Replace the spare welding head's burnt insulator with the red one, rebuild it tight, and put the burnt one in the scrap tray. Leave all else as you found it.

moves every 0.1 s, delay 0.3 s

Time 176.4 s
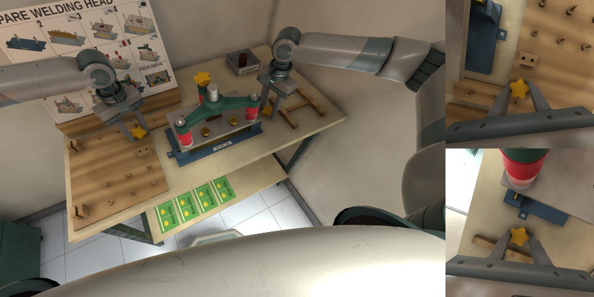C559 R543639375500600500435500576047e618562334 L424637345500600500435500424047e359556291

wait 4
R500489499 L500489499
R499478498501499500500 L501478499500498500500
R497462496501493500500 L506465497500487500500
R495451493500485500500 L511459494500474500500
R491446490500474500500e498485503 L518460492500460500500e507479508
R488447486499466500500e494475506 L522466490500450500500e510481511
R486450484499461500500e492474507 L525471490500444500500e513482513
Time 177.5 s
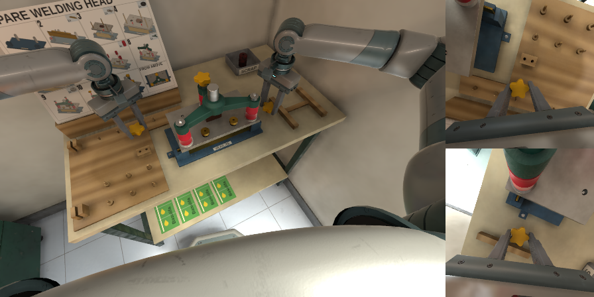C559 R543631374500600500432500573047e618559334 L425630344500600500441500419047e359553291

R485450484500459500500e490471507 L525473490500442500500e509489510
R485451484500459500500 L525473489499441500500e512485512
R485450484500459500500 L525473489499441500500e513483512
R485451484500458500500 L525473489499441500500
R485454482500457500500 L525474489500442500500
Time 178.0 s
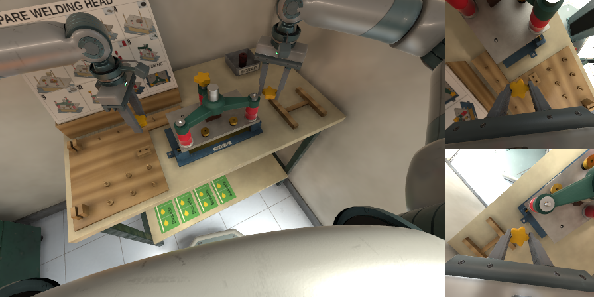C559 R538610369500600500404500529047e617549336 L435616341500600501512500401047e362545294

R484462481500453500500 L525473489500442500500
R482470480499450499500 L526473489500441500500
R480478479499446499500e483491509 L526473489500441500500e517477511
R480483479500444500500e483493509 L526474489500441500500e518474510
R481489479500446500500e485497508 L525475489500441500500e519473509
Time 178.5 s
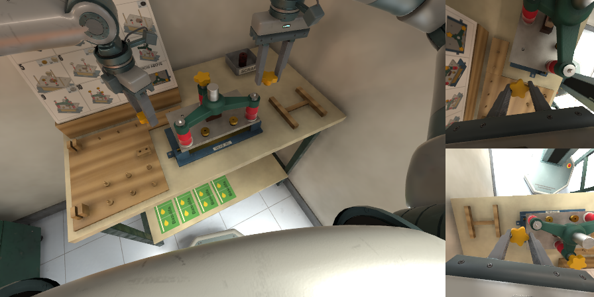C559 R531591362500600501406500466047e612540338 L445605337500600500583500444047e368537299

R483495481500451500500e486502508 L525476488500440499500e518474507
R487502485499464500500 L526477489500440499500e519474507
R492508491499478500500 L526478489500440499500e520473506
R496511495499490500500 L526480489500439500500
R499510497500496500500 L526482489500439500500
